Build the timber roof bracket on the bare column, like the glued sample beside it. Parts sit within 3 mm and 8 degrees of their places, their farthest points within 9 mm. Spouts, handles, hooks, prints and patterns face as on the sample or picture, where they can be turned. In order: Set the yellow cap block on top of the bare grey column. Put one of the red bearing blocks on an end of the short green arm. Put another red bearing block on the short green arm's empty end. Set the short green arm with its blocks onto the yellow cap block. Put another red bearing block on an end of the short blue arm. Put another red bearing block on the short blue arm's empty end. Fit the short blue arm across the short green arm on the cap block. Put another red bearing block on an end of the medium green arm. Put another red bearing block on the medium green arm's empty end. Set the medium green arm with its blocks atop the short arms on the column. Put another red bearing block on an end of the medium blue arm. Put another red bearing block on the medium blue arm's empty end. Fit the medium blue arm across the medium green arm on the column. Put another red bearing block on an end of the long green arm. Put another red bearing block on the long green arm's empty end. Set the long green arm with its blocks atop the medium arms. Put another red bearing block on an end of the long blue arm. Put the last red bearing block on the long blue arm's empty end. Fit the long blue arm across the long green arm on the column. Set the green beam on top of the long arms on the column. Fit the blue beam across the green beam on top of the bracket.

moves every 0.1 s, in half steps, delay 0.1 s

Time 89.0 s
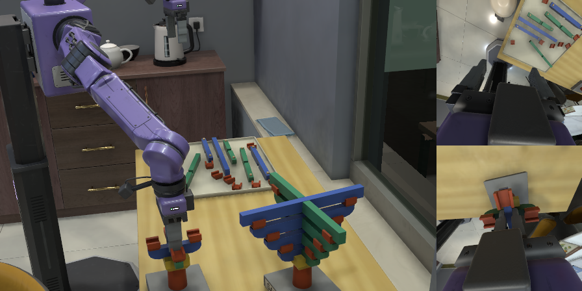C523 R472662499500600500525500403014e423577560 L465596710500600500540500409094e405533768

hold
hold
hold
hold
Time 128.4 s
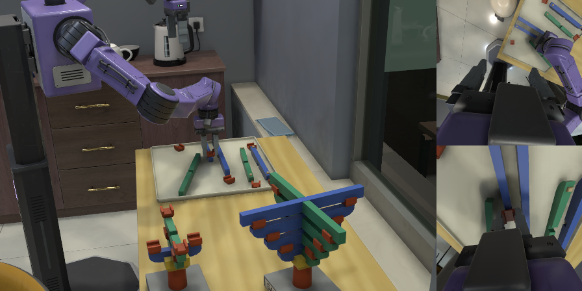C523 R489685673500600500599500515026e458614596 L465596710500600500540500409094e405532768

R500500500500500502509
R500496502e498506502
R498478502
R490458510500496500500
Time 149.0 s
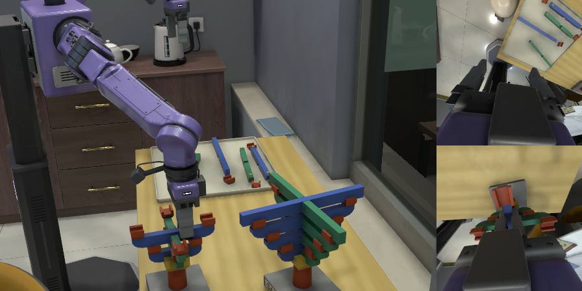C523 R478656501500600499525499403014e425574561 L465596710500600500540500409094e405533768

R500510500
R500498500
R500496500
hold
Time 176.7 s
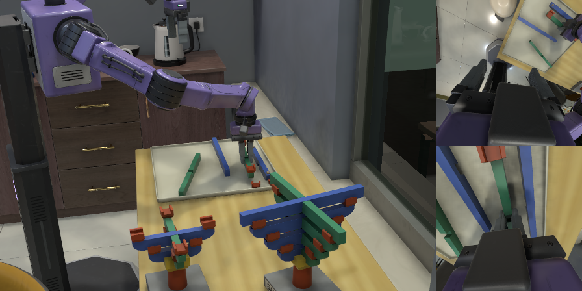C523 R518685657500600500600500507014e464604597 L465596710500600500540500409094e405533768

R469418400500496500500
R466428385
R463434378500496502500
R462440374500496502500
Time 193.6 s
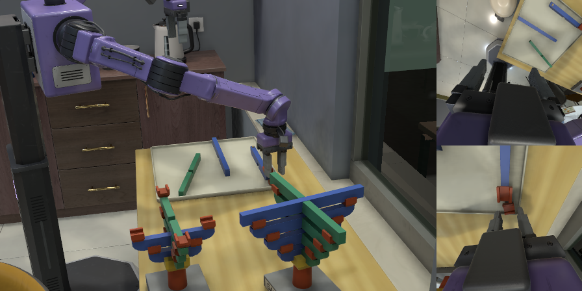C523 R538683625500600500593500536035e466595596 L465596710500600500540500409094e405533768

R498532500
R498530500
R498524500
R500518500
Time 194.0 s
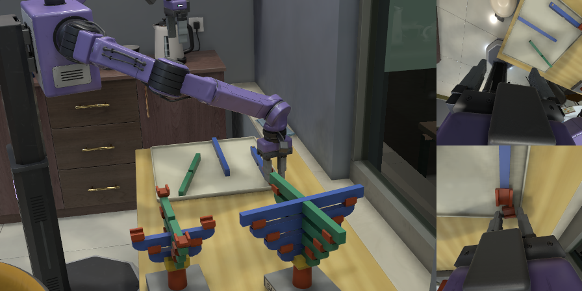C523 R538688625500600500593500536035e466597598 L465596710500600500540500409094e405533768

R500510500
hold
hold
hold
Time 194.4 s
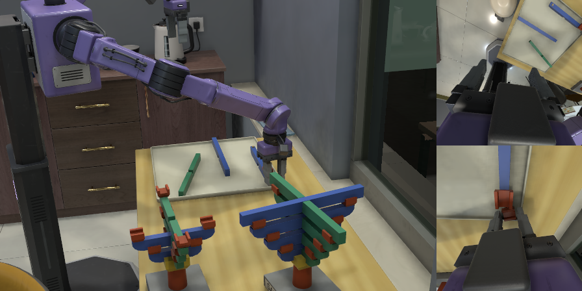C523 R538689625500600500593500536035e466598598 L465596710500600500540500409094e405533768

R500500500500500500465
hold
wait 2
R500498502
R500484502
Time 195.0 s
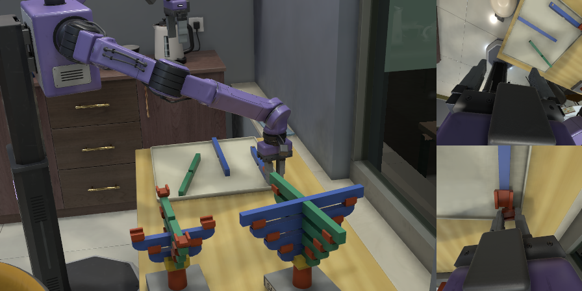C523 R538689625500600500593500536026e466598598 L465596710500600500540500409094e405533768

R500466502
R500438502500498500500e493476474
R498416510500494500500e490470469
R492408529500482500500
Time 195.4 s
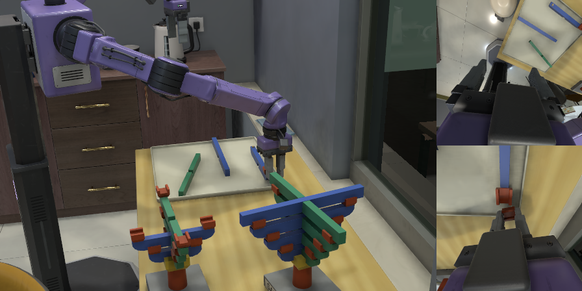C523 R538684625500600500593499537026e466596596 L465596710500600500540500409094e405533768

R490414551500468500500
R484436568500458502500
R485454577500452502500
R484470580500450500500
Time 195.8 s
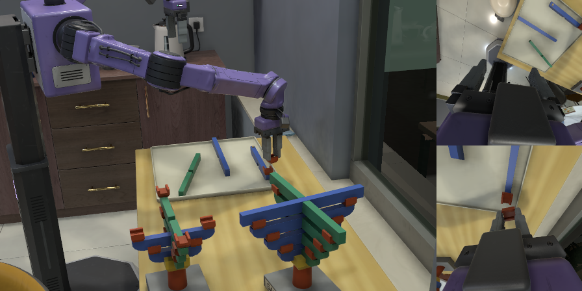C523 R536671632501600500586499552026e465591593 L465596710500600500540500409094e405533768

R484480580500450500500
R484488580500450500500e513504527
R484492580500450500500e514510531
R484496580500450500500
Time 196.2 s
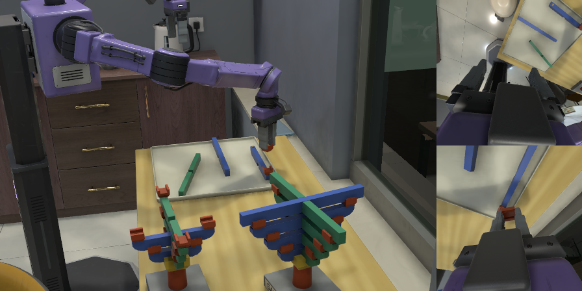C523 R534667645500600500568500573026e468590597 L465596710500600500540500409094e405533768

R484500578500450500500
R484502578500452500500
R484504578502452500500
R484506580502452500500
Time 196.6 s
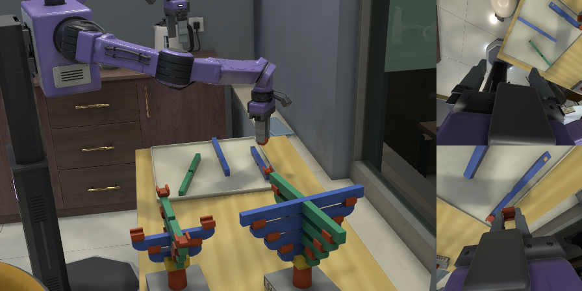C523 R531667658500600500546500589026e470592603 L465596710500600500540500409094e405533768

R484510580502450500500e513516547
R484512580500450500500e512518551
R484516580500450500500e510518553
R484520578500450498500e511520557
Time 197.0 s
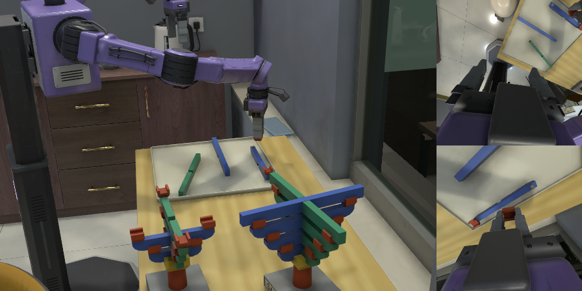C523 R529669670500600500520500598026e472594610 L465596710500600500540500409094e405533768

R484524578500452498500e509518559
R486526571500456500500e503522556
R488528559500464500500
R492526541500474500500
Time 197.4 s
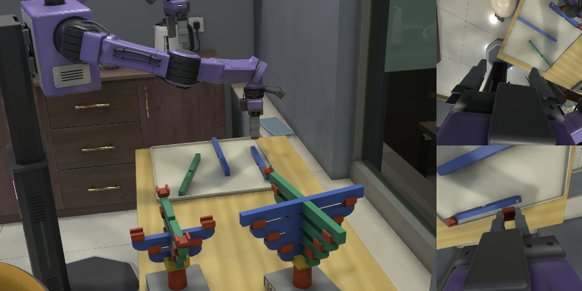C523 R527673682500600500494500600026e474596619 L465596710500600500540500409094e405533768

R493524525500484500500
R496518511
hold
R500504502
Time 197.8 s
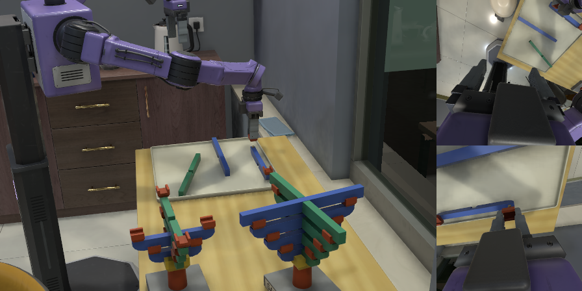C523 R526677687500600500485500599026e474599625 L465596710500600500540500409094e405533768

hold
hold
hold
R502514500
R502528502
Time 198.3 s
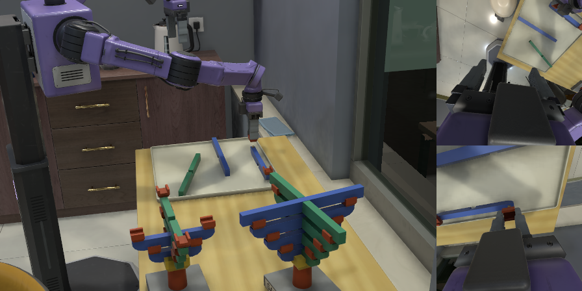C523 R526677687500600500485500599026e474599625 L465596710500600500540500409094e405533768

R502534502
R500530502500502498500
R500524498
R501522496
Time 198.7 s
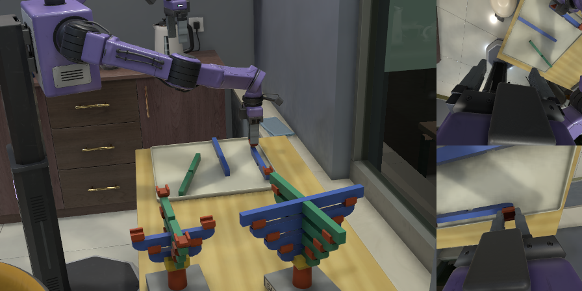C523 R526682687500600500485500599026e473601627 L465596710500600500540500409094e405533768

R501520496
R501520494
R501510496
R501502496
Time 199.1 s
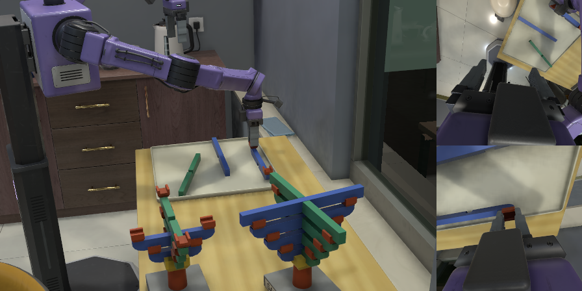C523 R526683687501600500486500599026e473602627 L464596710500600500540500409094e405532768

hold
hold
R498500498
hold
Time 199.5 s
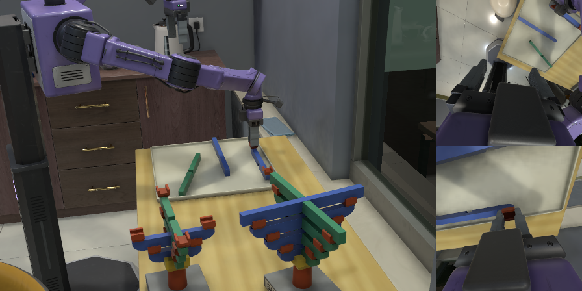C523 R526683687500600500486500599026e473601627 L465596710500600500540500409094e405533768

hold
hold
R500500500500500500510
R500500500500500500508
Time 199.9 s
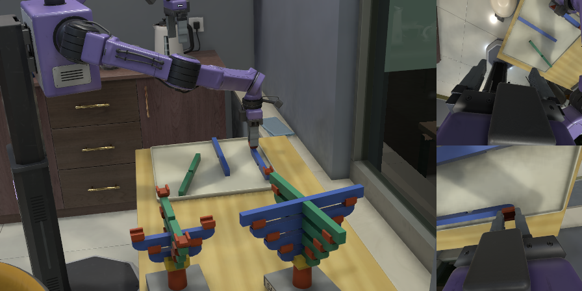C523 R526683687500600500486500599028e473601627 L465596710500600500540500409094e405533768

hold
R500500500
R500492498500502500500
R501476494500508500500
R502462488500520500500e502488478
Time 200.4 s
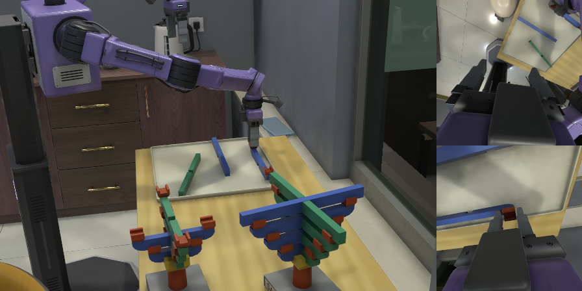C523 R526683686500600500486500599034e473601626 L465596710500600500540500409094e405533768

R504458480500532500500
R503464476500542500500
R503472472500548500500
R503480472500550500500
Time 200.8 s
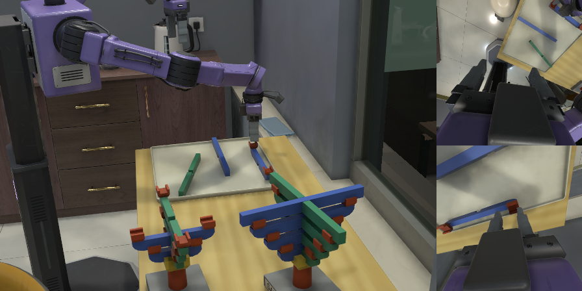C523 R526677684501600500503500600034e474599623 L465596710500600500540500409094e405533768

R503488472500552500500
R504492470500552500500
R503494472500550502500e498496481
R504496470500550502500e496498479
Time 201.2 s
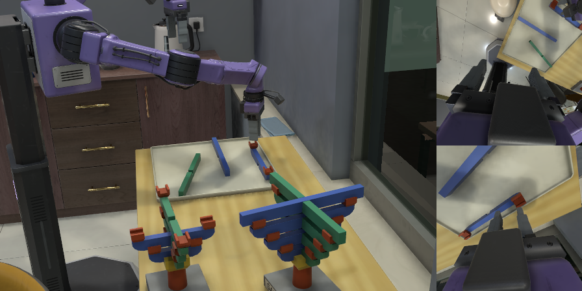C523 R527674679501600500531499595034e474596618 L465596710500600500540500409094e405533768

R504498470500550502500e496500481
R504500470500550500500
R504502470500550500500
R504504470500550500500
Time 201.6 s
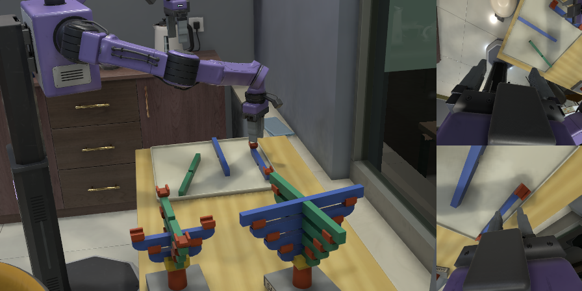C523 R528674674500600500556500583034e473596615 L465596710500600500540500409094e405532768

R503504472500550500500
R504506470498552500500
R503506472498552500500
R503508472500550500500e495500483
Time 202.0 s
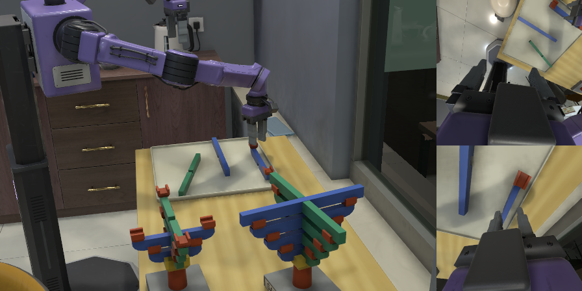C523 R528675670500600500577500564034e473595612 L465596710500600500540500409094e405532768

R503508472500550500500e493506482
R504510470500550500500e493504482
R504512470500550500500e496502487
R503516472500548500500e494500487
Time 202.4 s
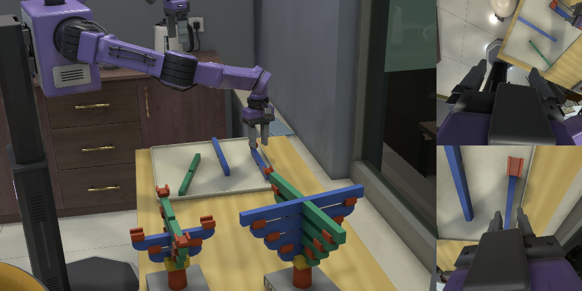C523 R529677665500600500593500537034e472595609 L465596710500600500540500409094e405533768

R503516476500542500500
R502516482500532500500
R500514488500522500500
R502512492500514500500
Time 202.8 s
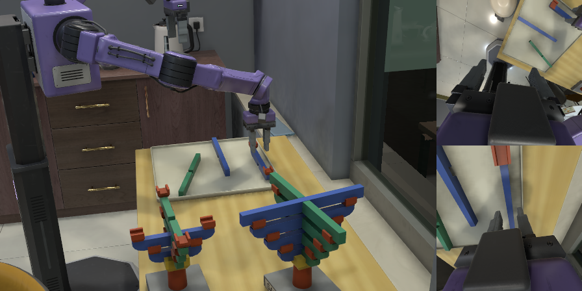C523 R529679661500600500598500519034e471595608 L465596710500600500540500409094e405532768

hold
hold
hold
hold
R500518500500500500489
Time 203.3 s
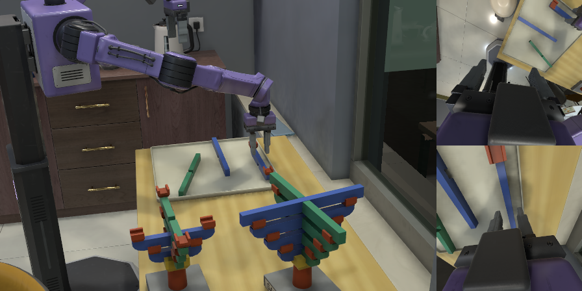C523 R530680661500600500599500515034e471595608 L465596710500600500540500409094e405532768

R500534500
R500544500
R500540500
R500530500
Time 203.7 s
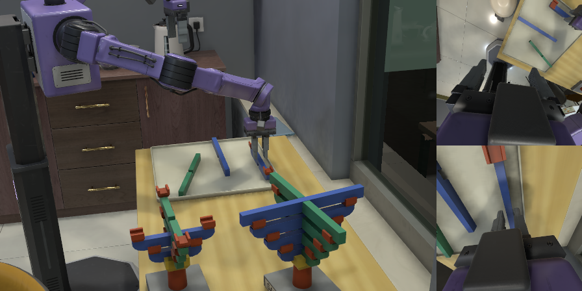C523 R530685661500600500599500515023e471597610 L465596710500600500540500409094e405532768

R500520500
R500512500
hold
hold
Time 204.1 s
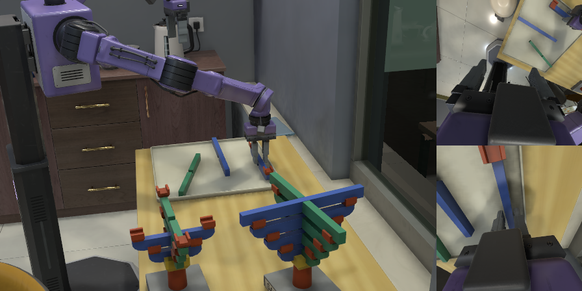C523 R530688661500600500599500515023e471599611 L465596710500600500540500409094e405532768

hold
hold
R498500500500500500477
hold
hold
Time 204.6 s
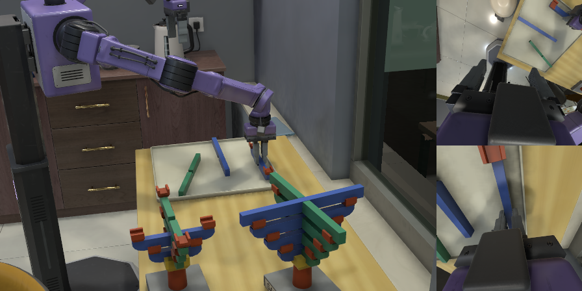C523 R530689661500600500599500515014e471599611 L465596710500600500540500409094e405532768

hold
R500492498
R498476498
R496452489500502500500e496482471
R491428476500506500500e491470451
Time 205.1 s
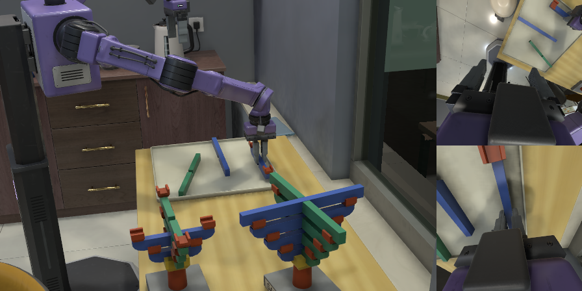C523 R530687660500600500599500515014e471598611 L465596710500600500540500409094e405532768

R484410456500512500500e485460432
R476400434500516500500e471452411
R470400415500522500500
R465404401500526502500
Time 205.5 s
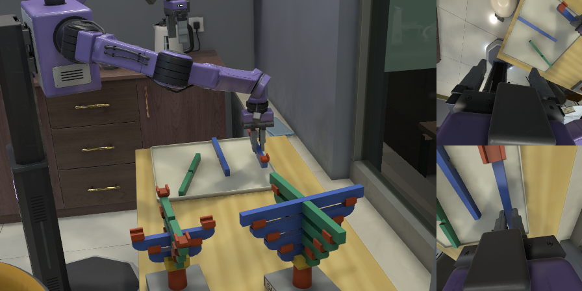C523 R526671651501600500600499507014e467591597 L465596710500600500540500409094e405533768

R460412392500528502500
R457420386500530502500
R456428381500530502500
R455434377500532502500
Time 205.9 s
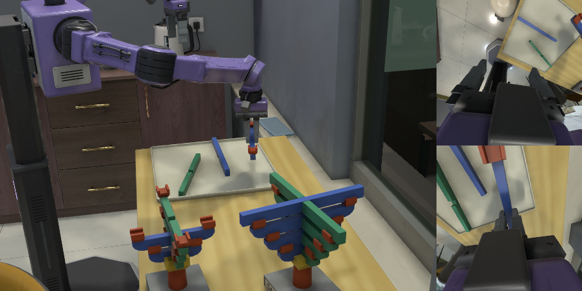C523 R521660636501600500600499493014e460585585 L465596710500600500540500409094e405533768

R453438377500532502500
R453442375500534502500
R453446375500534502500
R454448373500534502500
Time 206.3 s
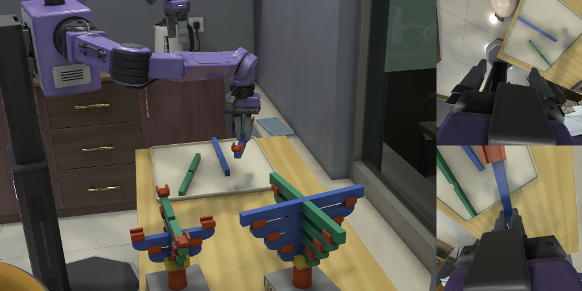C523 R514650617501600500597499476014e447581572 L465596710500600500540500409094e405533768

R452452370500534502500
R453454368498534500500
R451458368498534500500e407488465 Le500500502
R453460368500534500500
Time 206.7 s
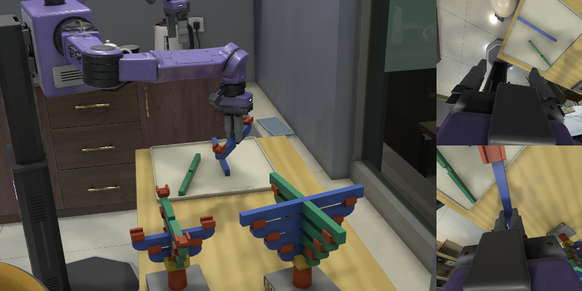C523 R507642597501600500591499458014e432580563 L465596710500600500540500409094e405533768

R451462366500534502500
R453462366500534502500
R451466366500536502500
R453468366500536500500
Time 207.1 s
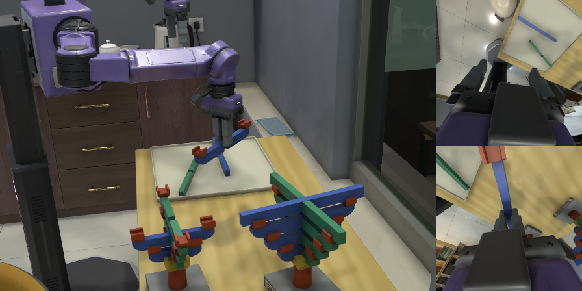C523 R499636575500600500581500442014e418578559 L465596710500600500540500409094e405533768

R451470366498536500500
R451474366498534500500
R451476368498534500500
R451478366500534500500
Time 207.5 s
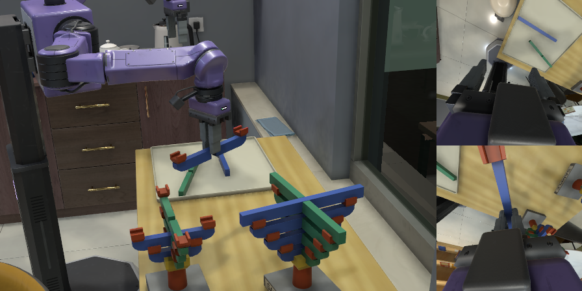C523 R492632554500600500569500427014e409577558 L465596710500600500540500409094e405533768

R451482366500536500500
R452486364500536500500
R451490366498536500500
R451494366498536500500
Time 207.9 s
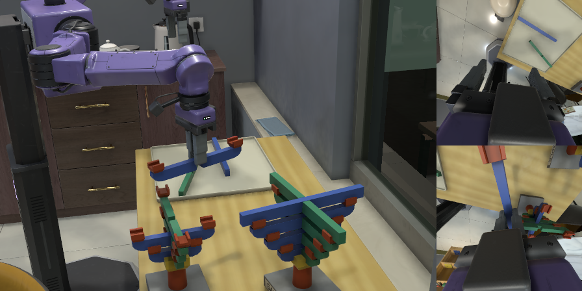C523 R483629530500600501551500414014e404577558 L465596710500600500540500409094e405533768

R451500366498536500500
R451510366498536500500
R457522377498532500500
R465534399498526502500
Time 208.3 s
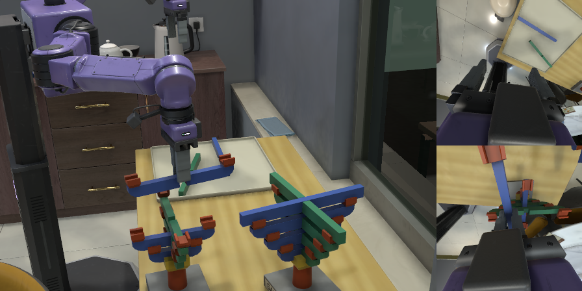C523 R476630509501600501533500406014e407577558 L465596710500600500540500409094e405533768

R474540427498518502500
R484536456
R494528478498506500500
hold
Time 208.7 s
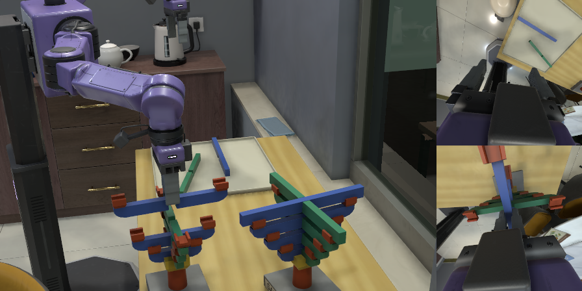C523 R472636499500600500526500403014e412579558 L465596710500600500540500409094e405533768

R500506500
hold
hold
hold
